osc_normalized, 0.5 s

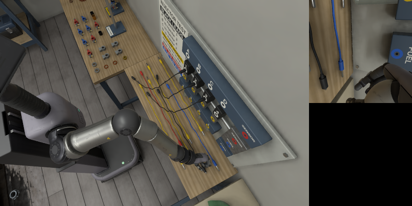R 541 -461 888, 0 -67 -74, 100 1 0, 9, tips 12 24 105, 13 54 105, 5 36 62, -8 34 55. Base. Camera 375 -426 1819, 10 38 -92, 89 -45 -8

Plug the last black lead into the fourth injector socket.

[0.004, -0.005, -0.026, 0.000, 0.000, 0.000, 0.78, 0.000, 0.000, 0.000, 0.000, 0.000, 0.000, 0.000, 0.000, 0.000, 0.000, 0.000, 0.000, 0.000, 0.000, 0.000]
